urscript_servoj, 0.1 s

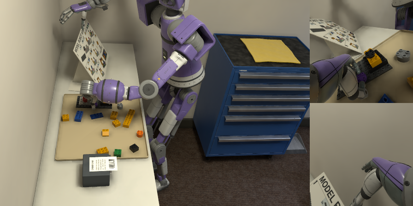R joints 1 113 18 132 47 -46 79, 475 -274 1207, 39 0 -92, 92 0 39, 96, tips 15 -12 123, 21 106 124, 4 106 125, -13 107 122. L joints 61 13 -45 60 76 -88 -81, 464 23 872, -6 0 -100, 36 93 -2, 14, tips 17 -26 106, 17 -68 108, 6 -43 65, -10 -42 57. Torso joints 508. Base. Camera 906 1318 1990, -42 -66 -62, -88 46 11
servoj([0.0099, 1.9724, 0.3066, 2.3102, 0.8271, -0.8022, 1.3843]) # right
rq_move(0) # right
set_thumb([0.015, -0.012, 0.123]) # right
set_index([0.021, 0.106, 0.124]) # right
set_middle([0.004, 0.106, 0.125]) # right
set_ring([-0.013, 0.107, 0.122]) # right
servoj([1.0576, 0.2220, -0.7858, 1.0556, 1.3329, -1.5352, -1.4199]) # left
rq_move(217) # left
set_thumb([0.017, -0.026, 0.106]) # left
set_index([0.017, -0.068, 0.108]) # left
set_middle([0.006, -0.043, 0.065]) # left
set_ring([-0.010, -0.042, 0.057]) # left
set_torso([0.508])
set_base([0.000, 0.000, 0.0000])

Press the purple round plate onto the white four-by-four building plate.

servoj([0.0082, 1.9742, 0.3080, 2.3088, 0.8273, -0.8013, 1.3850]) # right
servoj([1.0603, 0.2198, -0.7857, 1.0423, 1.3329, -1.5330, -1.4299]) # left
rq_move(254) # left
set_thumb([0.017, -0.029, 0.105]) # left
set_index([0.017, -0.063, 0.106]) # left
set_ring([-0.010, -0.042, 0.058]) # left
set_base([0.000, 0.000, -0.0002])
